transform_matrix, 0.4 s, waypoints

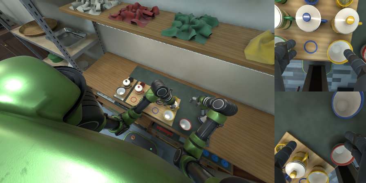R 513 -227 985, 10 -9 -99, -68 -73 0, 98, tips 0 -58 145, 12 57 147, -12 57 146. L 425 -11 1002, 21 0 -98, -3 -100 -1, 98, tips 0 58 146, 12 -57 147, -12 -57 147. Base. Camera 92 32 1630, 45 25 -86, 49 -87 0
right matrix: 0.722 -0.685 0.100 0.513 -0.678 -0.729 -0.094 -0.227 0.137 0.000 -0.991 0.985; gripper: 0.098; thumb: 0.000 -0.058 0.145; index: 0.012 0.057 0.147; middle: -0.012 0.057 0.146
left matrix: 0.978 -0.030 0.206 0.425 -0.031 -1.000 0.002 -0.011 0.206 -0.009 -0.979 1.002; gripper: 0.098; thumb: 0.000 0.058 0.146; index: 0.012 -0.057 0.147; middle: -0.012 -0.057 0.147
base: 0.000 0.000 0.000

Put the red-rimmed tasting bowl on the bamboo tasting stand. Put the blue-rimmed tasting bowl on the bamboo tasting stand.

right matrix: 0.580 -0.808 0.103 0.517 -0.796 -0.589 -0.139 -0.340 0.173 -0.001 -0.985 0.952; index: 0.012 0.057 0.146
left matrix: 0.970 -0.165 0.179 0.406 -0.162 -0.986 -0.031 -0.153 0.181 0.001 -0.983 0.993
